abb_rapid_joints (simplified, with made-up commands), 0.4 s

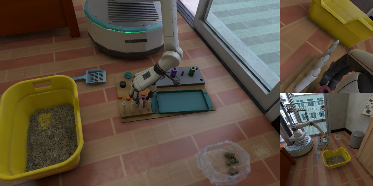R joints -12 76 74 141 -56 -28, 675 -4 62, -1 0 -100, 15 -99 0, 34, tips 22 39 177, 33 94 178, 9 94 178, -14 57 94, -30 55 85. Torso joints 24. Base. Camera 1289 -137 895, -61 11 -78, 14 99 4
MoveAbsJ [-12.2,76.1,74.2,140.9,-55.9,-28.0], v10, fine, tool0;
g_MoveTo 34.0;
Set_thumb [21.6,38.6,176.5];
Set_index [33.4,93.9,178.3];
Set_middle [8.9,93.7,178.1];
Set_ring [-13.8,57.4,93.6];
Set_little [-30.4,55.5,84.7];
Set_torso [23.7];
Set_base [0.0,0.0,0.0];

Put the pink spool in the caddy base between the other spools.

g_MoveTo 26.3;
Set_thumb [21.6,41.9,176.0];
Set_index [33.4,89.8,178.1];
Set_middle [8.9,89.7,177.9];
Set_ring [-14.8,57.4,93.6];
Set_little [-29.4,55.5,84.7];
Set_base [0.1,0.0,0.0];
